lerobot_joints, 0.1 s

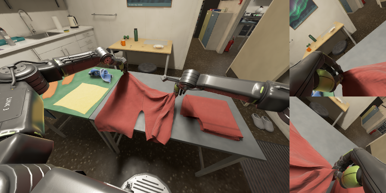R joints 98 24 -102 93 -124 69 -101, 586 -51 925, 7 0 -100, 100 0 7, 0, tips 15 49 121, 23 57 125, 4 57 126, -12 51 122, -28 53 110. L joints 102 52 -104 77 74 -40 32, 673 325 978, 24 -3 -97, -97 8 -25, 0, tips 18 -47 121, 23 -58 126, 3 -51 123, -12 -50 122, -28 -52 109. Torso joints 359. Base. Head 15 44. Camera 103 23 1331, 70 19 -69, 26 -97 0
{"right_j1.pos": 98.1, "right_j2.pos": 23.7, "right_j3.pos": -101.6, "right_j4.pos": 92.6, "right_j5.pos": -123.7, "right_j6.pos": 68.6, "right_j7.pos": -101.5, "right_grip.pos": 0, "right_thumb_x.pos": 14.5, "right_thumb_y.pos": 49.0, "right_thumb_z.pos": 120.5, "right_index_x.pos": 23.0, "right_index_y.pos": 56.6, "right_index_z.pos": 125.5, "right_middle_x.pos": 4.1, "right_middle_y.pos": 56.8, "right_middle_z.pos": 126.0, "right_ring_x.pos": -12.4, "right_ring_y.pos": 50.6, "right_ring_z.pos": 122.0, "right_little_x.pos": -27.7, "right_little_y.pos": 52.6, "right_little_z.pos": 109.6, "left_j1.pos": 101.9, "left_j2.pos": 51.6, "left_j3.pos": -104.0, "left_j4.pos": 77.4, "left_j5.pos": 74.1, "left_j6.pos": -39.9, "left_j7.pos": 31.6, "left_grip.pos": 0, "left_thumb_x.pos": 17.8, "left_thumb_y.pos": -47.1, "left_thumb_z.pos": 121.3, "left_index_x.pos": 22.7, "left_index_y.pos": -58.5, "left_index_z.pos": 125.9, "left_middle_x.pos": 3.5, "left_middle_y.pos": -51.4, "left_middle_z.pos": 123.4, "left_ring_x.pos": -12.2, "left_ring_y.pos": -49.9, "left_ring_z.pos": 122.0, "left_little_x.pos": -27.8, "left_little_y.pos": -52.1, "left_little_z.pos": 109.4, "t1.pos": 358.6, "forward.pos": 0.0, "left.pos": 0.0, "turn_left.pos": 0.0, "pan.pos": 15.0, "tilt.pos": 43.7}

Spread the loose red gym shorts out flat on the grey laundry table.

{"right_j1.pos": 98.2, "right_j2.pos": 22.3, "right_j3.pos": -101.4, "right_j4.pos": 88.8, "right_j5.pos": -125.0, "right_j6.pos": 66.8, "right_j7.pos": -102.8, "right_grip.pos": 0, "right_thumb_x.pos": 20.1, "right_thumb_y.pos": 77.6, "right_thumb_z.pos": 102.0, "right_index_x.pos": 19.2, "right_index_y.pos": 33.8, "right_index_z.pos": 114.6, "right_middle_x.pos": 4.9, "right_middle_y.pos": 44.5, "right_middle_z.pos": 119.7, "right_ring_x.pos": -12.4, "right_ring_y.pos": 51.2, "right_ring_z.pos": 122.0, "right_little_x.pos": -27.7, "right_little_y.pos": 52.5, "right_little_z.pos": 109.6, "left_j1.pos": 103.3, "left_j2.pos": 51.5, "left_j3.pos": -102.4, "left_j4.pos": 76.9, "left_j5.pos": 74.4, "left_j6.pos": -40.8, "left_j7.pos": 30.9, "left_grip.pos": 0, "left_thumb_x.pos": 20.8, "left_thumb_y.pos": -77.7, "left_thumb_z.pos": 101.8, "left_index_x.pos": 19.4, "left_index_y.pos": -33.1, "left_index_z.pos": 114.1, "left_middle_x.pos": 4.9, "left_middle_y.pos": -45.3, "left_middle_z.pos": 119.4, "left_ring_x.pos": -12.2, "left_ring_y.pos": -50.3, "left_ring_z.pos": 122.0, "left_little_x.pos": -27.7, "left_little_y.pos": -52.0, "left_little_z.pos": 109.4, "t1.pos": 358.7, "forward.pos": 0.0, "left.pos": 0.0, "turn_left.pos": 0.0, "pan.pos": 15.0, "tilt.pos": 43.7}
